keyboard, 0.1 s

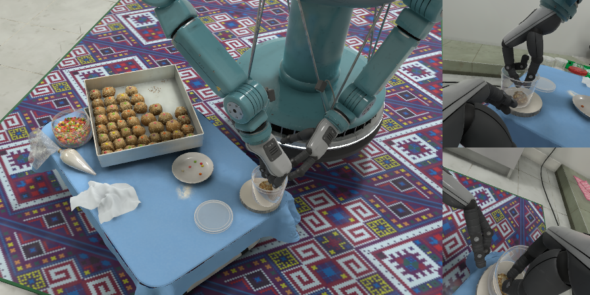R 121 789 672, -9 96 25, 67 25 -70, 0, tips 15 39 124, 16 56 125, 6 44 71. L 169 813 760, -77 64 9, 12 0 99, 95, tips 15 8 124, 21 -102 125, 4 -102 126. Camera 851, 1 72 70, 100 -2 0

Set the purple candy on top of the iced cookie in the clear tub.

R> f1 L> x1
